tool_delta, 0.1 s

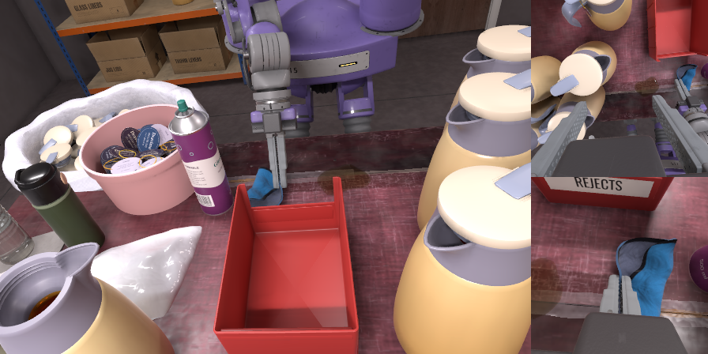R -54 501 538, -5 87 -50, -100 0 8, 2. L 160 134 422, 0 100 0, -100 0 9, 80. Camera 518, -11 66 74, 99 16 0

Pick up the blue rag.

R500500501500500500498 L500500500
